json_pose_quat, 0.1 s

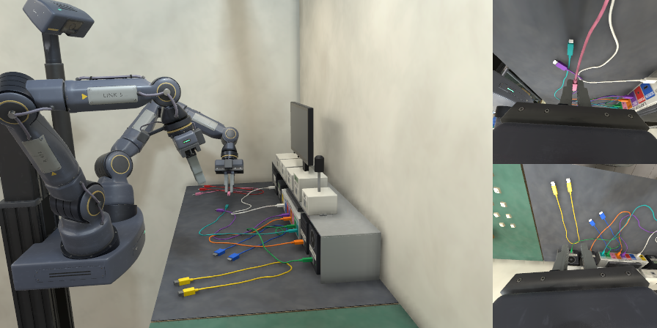R 397 -307 275, 30 6 -95, -21 98 0, 24. L 482 240 79, -7 -51 -86, 99 -13 0, 9. Base. Camera 447 -1293 521, 7 97 -22, 100 -8 -4
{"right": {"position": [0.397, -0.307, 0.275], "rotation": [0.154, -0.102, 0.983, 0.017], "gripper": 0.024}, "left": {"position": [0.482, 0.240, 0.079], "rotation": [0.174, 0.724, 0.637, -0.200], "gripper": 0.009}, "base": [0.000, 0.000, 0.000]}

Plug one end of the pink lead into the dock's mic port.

{"right": {"position": [0.398, -0.307, 0.275]}, "left": {"position": [0.501, 0.208, 0.084], "rotation": [0.197, 0.638, 0.723, -0.177], "gripper": 0.000}}
